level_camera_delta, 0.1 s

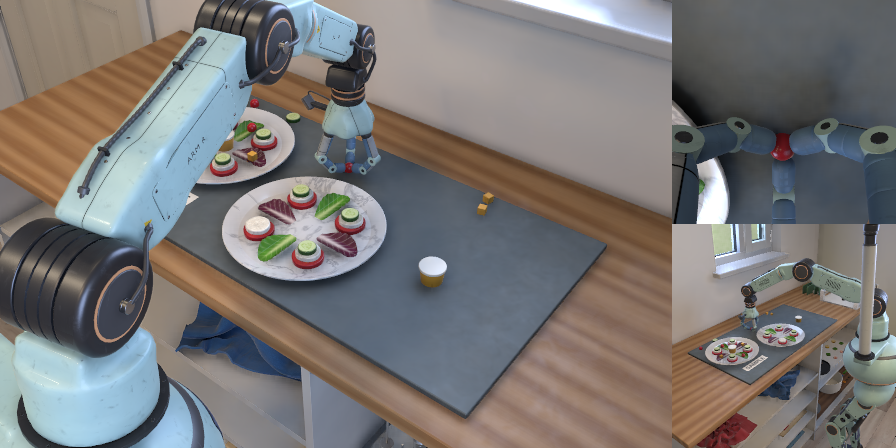R 12 807 1172, 1 100 0, 91 -1 41, 14, tips 0 -16 132, 12 7 133, -13 8 132. Base. Camera 829, -1 63 78, 100 2 0

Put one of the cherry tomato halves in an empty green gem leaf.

R498476491500494500486t500504498i495498497m504498498 B500500500
